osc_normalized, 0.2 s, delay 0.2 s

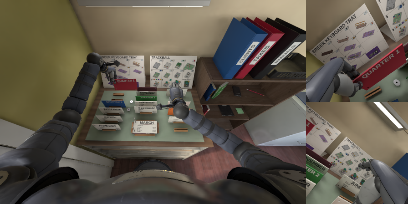R 553 -118 191, 50 -1 -86, 86 -2 50, 96, tips 15 -20 119, 21 111 122, 4 113 122, -13 114 118, -28 109 99. L 669 273 208, -16 -3 -99, -99 1 16, 0, tips 15 -38 124, 21 -53 125, 5 -52 126, -13 -47 121, -27 -49 110. Base. Head 0 54. Camera 123 0 716, 58 0 -81, 0 -100 0

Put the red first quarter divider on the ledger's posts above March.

[-0.014, 0.230, 0.037, 0.005, -0.216, 0.014, -1.00, 0.000, 0.000, 0.000, 0.000, 0.000, 0.000, 0.000, 0.000, 0.000, 0.000, 0.000, 0.000, 0.000, 0.000, 0.000, -0.099, -0.264, 0.025, 0.003, 0.117, 0.003, 1.00, 0.000, 0.000, 0.000, 0.000, 0.000, 0.000, 0.000, 0.000, 0.000, 0.000, 0.000, 0.000, 0.000, 0.000, 0.000, 0.000, 0.000, 0.000, 0.000, 0.000]
